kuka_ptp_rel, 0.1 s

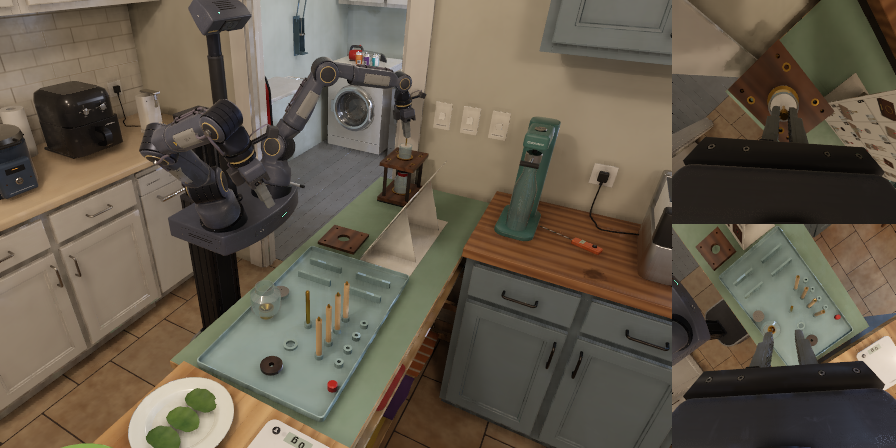R joints 55 28 69 48 -29 106 -65, 473 -416 1297, 19 34 -92, 86 -50 0, 31. L joints 9 24 -39 66 1 69 1, 455 572 1152, 15 14 -98, 71 -71 1, 12. Torso joints 588. Base. Camera 1093 -1195 1817, -41 75 -51, 87 49 2

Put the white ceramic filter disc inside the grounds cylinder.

L: PTP_REL {A1 0.24, A2 0.25, A3 0.11, A4 1.24, A5 0.15, A6 -1.50, A7 -0.10}
L: GRIP(7.8)
